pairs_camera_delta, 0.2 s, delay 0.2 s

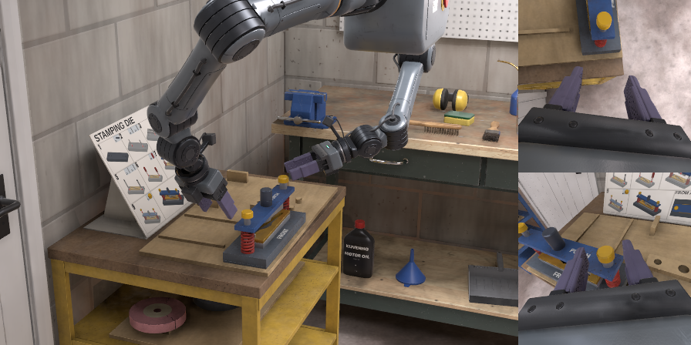R 87 -6 2102, -93 36 -6, -19 -33 92, 50. L -89 77 1766, 35 61 71, 80 20 -56, 60. Base. Camera 1710, -1 -94 -34

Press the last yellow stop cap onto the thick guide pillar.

R: position x=+29 y=-47 z=-4 rotation rx=+2.7 ry=+4.4 rz=-13.0 | L: position x=+0 y=+0 z=+0 | base forward=+0 left=+0 turn_left=+0.0
